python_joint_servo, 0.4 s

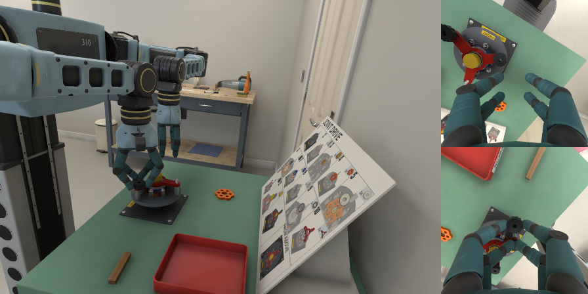R joints 88 47 -95 126 -96 85 43, 368 -124 123, 1 1 -100, -81 -59 -1, 20, tips 19 -18 131, 19 19 131, -19 7 127, -19 -7 127. L joints 86 31 -91 119 -95 89 -152, 357 53 133, -1 1 -100, -50 87 2, 33, tips 19 24 131, 19 -24 131, -19 -24 131, -19 24 131. Torso joints 735. Base. Camera 647 -584 403, -20 92 -34, 97 24 9
right.servo_j([1.535, 0.817, -1.667, 2.195, -1.672, 1.477, 0.756])
right.gripper.move(0.020)
right.move_thumb(0.019, -0.018, 0.131)
right.move_index(0.019, 0.019, 0.131)
right.move_middle(-0.019, 0.007, 0.127)
right.move_ring(-0.019, -0.007, 0.127)
left.servo_j([1.497, 0.545, -1.597, 2.084, -1.649, 1.558, -2.653])
left.gripper.move(0.033)
left.move_thumb(0.019, 0.024, 0.131)
left.move_index(0.019, -0.024, 0.131)
left.move_middle(-0.019, -0.024, 0.131)
left.move_ring(-0.019, 0.024, 0.131)
torso.move(0.735)
base.move(0.000, 0.000, 0.000)

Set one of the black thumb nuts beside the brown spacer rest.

right.servo_j([1.387, 1.062, -1.826, 2.280, -1.919, 1.319, 0.646])
right.gripper.move(0.005)
right.move_thumb(0.019, -0.008, 0.128)
right.move_index(0.019, 0.005, 0.126)
right.move_middle(-0.019, 0.005, 0.126)
right.move_ring(-0.019, -0.005, 0.126)
left.servo_j([1.471, 0.419, -1.628, 2.008, -1.694, 1.519, -2.712])
left.move_thumb(0.019, 0.025, 0.131)
left.move_index(0.019, -0.025, 0.131)
left.move_middle(-0.019, -0.025, 0.131)
left.move_ring(-0.019, 0.025, 0.131)
